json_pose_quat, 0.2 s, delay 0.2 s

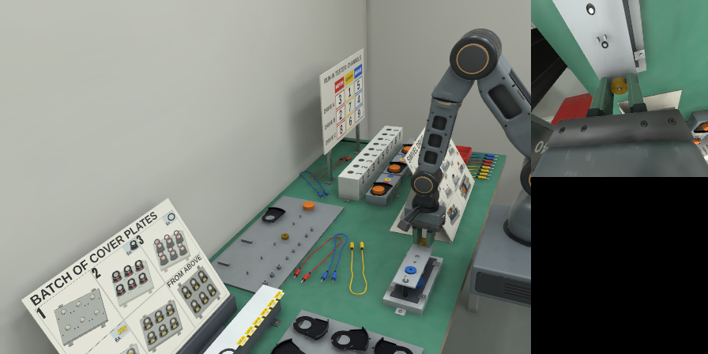R 331 1 91, 0 0 -100, 99 -12 0, 24. Base. Camera 70 1154 878, 49 -75 -44, -86 -50 -11
{"arm": {"position": [0.331, 0.001, 0.091], "rotation": [0.001, 0.748, 0.664, -0.001], "gripper": 0.024}, "base": [0.000, 0.000, 0.000]}

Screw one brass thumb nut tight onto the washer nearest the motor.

{"arm": {"position": [0.331, 0.001, 0.090], "rotation": [0.001, 0.821, 0.571, -0.001], "gripper": 0.000}}
